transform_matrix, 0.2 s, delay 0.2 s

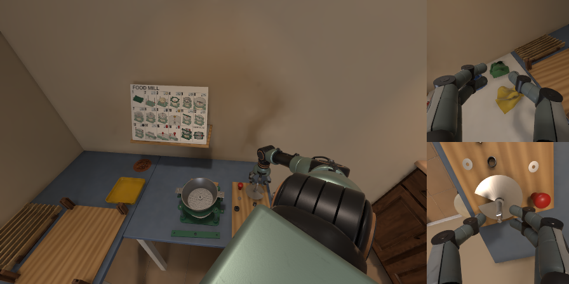R 290 -660 114, 0 0 -100, 93 37 0, 36, tips 0 -27 145, 12 26 147, -12 26 146. L 508 366 364, 84 43 -34, 29 -87 -39, 32, tips 0 25 145, 12 -24 147, -12 -24 147. Base. Head -48 40. Camera 108 -66 896, 51 -57 -64, -75 -66 0
right matrix: -0.373 0.928 -0.001 0.290 0.928 0.373 0.000 -0.660 0.000 -0.001 -1.000 0.114; gripper: 0.036; thumb: 0.000 -0.027 0.145; index: 0.012 0.026 0.147; middle: -0.012 0.026 0.146
left matrix: 0.461 0.294 0.837 0.508 -0.225 -0.874 0.431 0.366 0.858 -0.387 -0.337 0.364; gripper: 0.032; thumb: 0.000 0.025 0.145; index: 0.012 -0.024 0.147; middle: -0.012 -0.024 0.147
base: 0.000 0.000 0.000
head: -0.844 0.698

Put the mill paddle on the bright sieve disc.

right matrix: -0.370 0.929 -0.002 0.290 0.929 0.370 0.000 -0.659 0.001 -0.002 -1.000 0.099
left matrix: 0.461 0.294 0.837 0.507 -0.224 -0.875 0.430 0.366 0.858 -0.386 -0.338 0.364; gripper: 0.033; thumb: 0.000 0.026 0.145; middle: -0.012 -0.025 0.147
